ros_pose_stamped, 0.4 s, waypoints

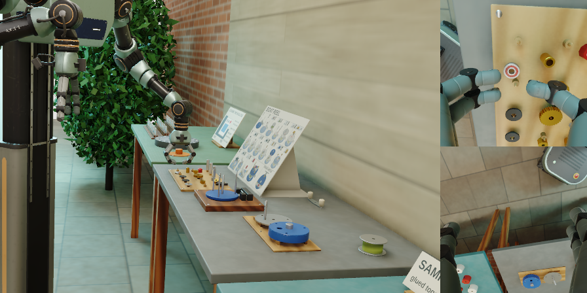R 383 -370 349, 3 0 -100, -50 87 -1, 126, tips 0 -75 146, 12 74 147, -12 74 147. L 233 494 51, 0 0 -100, 78 62 0, 26, tips 0 22 129, 12 -21 130, -12 -21 130. Base. Camera 1266 -1385 519, -41 90 -18, 90 42 7
right_pose: {position: {x: 0.3833, y: -0.3696, z: 0.3493}, orientation: {x: -0.259, y: 0.966, z: -0.002, w: 0.013}}
right_gripper: {position: 0.1261}
right_thumb: {thumb_x: 0.0000, thumb_y: -0.0749, thumb_z: 0.1456}
right_index: {index_x: 0.0115, index_y: 0.0737, index_z: 0.1467}
right_middle: {middle_x: -0.0115, middle_y: 0.0737, middle_z: 0.1467}
left_pose: {position: {x: 0.2331, y: 0.4942, z: 0.0506}, orientation: {x: -0.433, y: -0.901, z: 0.001, w: 0.001}}
left_gripper: {position: 0.0261}
left_thumb: {thumb_x: 0.0000, thumb_y: 0.0222, thumb_z: 0.1292}
left_index: {index_x: 0.0115, index_y: -0.0209, index_z: 0.1299}
left_middle: {middle_x: -0.0115, middle_y: -0.0209, middle_z: 0.1299}
base: {forward: 0.0000, left: 0.0000, turn_left: 0.000}

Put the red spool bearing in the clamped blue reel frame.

right_pose: {position: {x: 0.3831, y: -0.3696, z: 0.3493}, orientation: {x: -0.259, y: 0.966, z: -0.002, w: 0.013}}
right_index: {index_x: 0.0115, index_y: 0.0736, index_z: 0.1468}
right_middle: {middle_x: -0.0115, middle_y: 0.0736, middle_z: 0.1468}
left_pose: {position: {x: 0.2342, y: 0.4921, z: 0.0500}, orientation: {x: -0.433, y: -0.902, z: 0.001, w: 0.001}}
left_gripper: {position: 0.0278}
left_thumb: {thumb_x: 0.0000, thumb_y: 0.0231, thumb_z: 0.1295}
left_index: {index_x: 0.0115, index_y: -0.0218, index_z: 0.1302}
left_middle: {middle_x: -0.0115, middle_y: -0.0218, middle_z: 0.1302}
